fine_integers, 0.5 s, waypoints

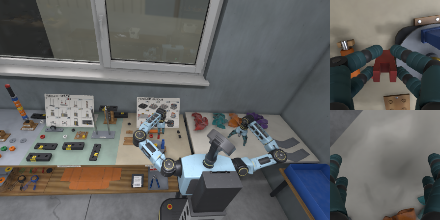R 378 -382 207, -1 0 -100, 65 76 -1, 112, tips 19 -66 131, 19 66 131, -19 66 131, -19 -66 131. L 530 235 117, -1 -10 -100, -99 14 0, 9, tips 19 14 128, 19 -11 128, -19 -23 131, -19 23 131. Base. Camera -508 393 1236, 76 -12 -64, -7 -99 10
37826,-38185,20666,-10783,-29448,56,11170,1858,-6591,13113,1857,6576,13119,-1857,6576,13119,-1857,-6580,13117,53045,23457,11695,20062,-23164,993,886,1875,1429,12824,1857,-1077,12758,-1857,-2275,13083,-1857,2268,13087,0,0,0

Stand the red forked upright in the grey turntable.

37773,-38136,20736,-10787,-29457,76,11170,1858,-6583,13117,1857,6567,13123,-1857,6567,13123,-1857,-6567,13123,44183,32620,15195,21784,-21628,1092,896,1877,1409,12816,1857,-1019,12707,-1857,-1034,12713,-1857,1026,12715,-6,4,0
